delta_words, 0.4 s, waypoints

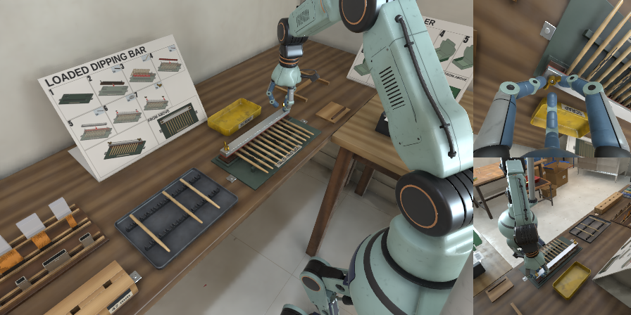R 169 574 896, 0 100 1, -67 0 -74, 24, tips 0 -20 147, 18 9 147, -18 10 147. Base. Camera 634, 1 68 73, 100 -2 0

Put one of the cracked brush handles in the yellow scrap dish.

R right 1 away 2 cw 9 open 3t500499500i501502500m499500500 B500500500
